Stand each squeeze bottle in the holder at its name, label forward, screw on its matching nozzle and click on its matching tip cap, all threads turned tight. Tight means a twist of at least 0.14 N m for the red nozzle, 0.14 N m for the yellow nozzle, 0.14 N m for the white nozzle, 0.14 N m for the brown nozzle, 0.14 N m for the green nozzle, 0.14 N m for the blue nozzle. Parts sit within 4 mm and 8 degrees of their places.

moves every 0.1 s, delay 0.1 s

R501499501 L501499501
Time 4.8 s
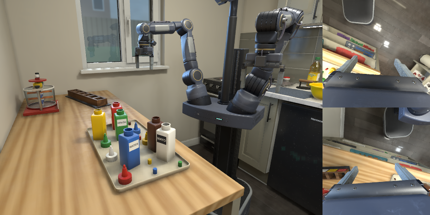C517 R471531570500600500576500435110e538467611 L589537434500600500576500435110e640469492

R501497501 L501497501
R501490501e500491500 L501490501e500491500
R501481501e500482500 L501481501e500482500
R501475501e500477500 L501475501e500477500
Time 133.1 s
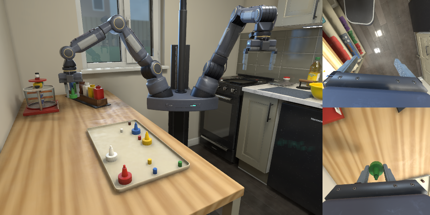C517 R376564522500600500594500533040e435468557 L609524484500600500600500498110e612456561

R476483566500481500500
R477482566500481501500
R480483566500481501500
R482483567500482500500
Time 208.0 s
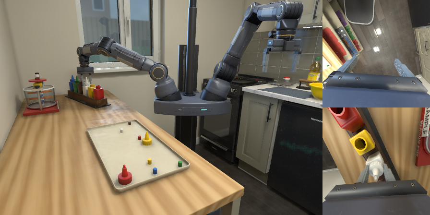C517 R363565613500600500406500465040e418498560 L621524462500600500600500499110e624456540

R501500500500556501500
R501499501500556500500
R501499501500556500500
R501499501500553500500e497508496
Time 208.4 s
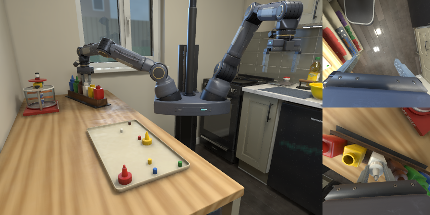C517 R363565613500600500404500527040e418500558 L621524462500600500600500499110e624456540

R501499500500540501500
R501499500500528500500
R501499500500520500500
R501500501500519500500
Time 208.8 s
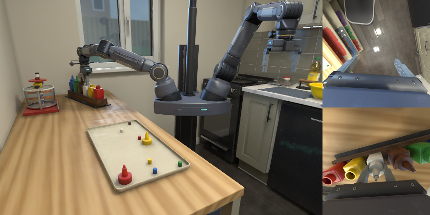C517 R362565613500600500443500582040e417502557 L621524462500600500600500499110e624456540

R501500501500519500500
R501499500500522500500
R501499500500535500500
R501499500500545500500
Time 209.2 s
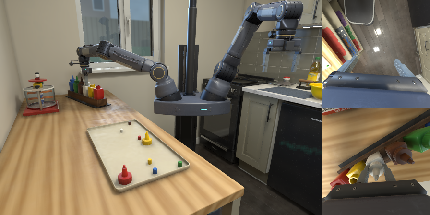C517 R362565613500600500464500593040e416503557 L621524462500600500600500499110e624456540

R501499501500540500500
R501499501500526501500e498505497
R501499500500519501500
R501499500500518500500
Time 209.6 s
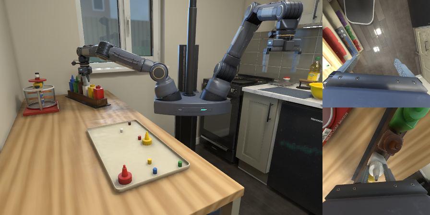C517 R362565613500600500519500598040e416504557 L621524462500600500600500499110e624456540

R501499500500518500500
R501499501500518500500
R501499500500518500500
R501499500500517500500
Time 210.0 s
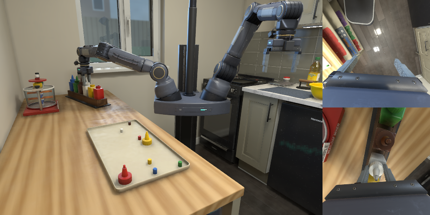C517 R362565613500600500543500590040e416505556 L621524462500600500600500499110e624456540

R501499501500518500500e498506498
R501499501500517500500e495517495
R501499500500510500500
hold
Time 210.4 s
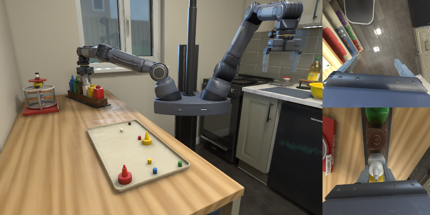C517 R362565613500600500563500577040e414508555 L621524462500600500600500499110e624456540

hold
R501499500500501500514
hold
hold
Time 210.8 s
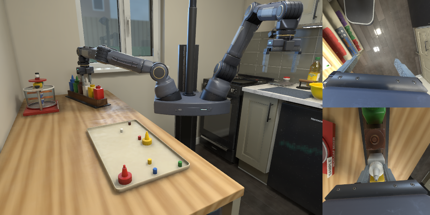C517 R362565613500600500566500575040e414510555 L621524462500600500600500499110e624456540

hold
hold
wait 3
R501499502e499504500
hold
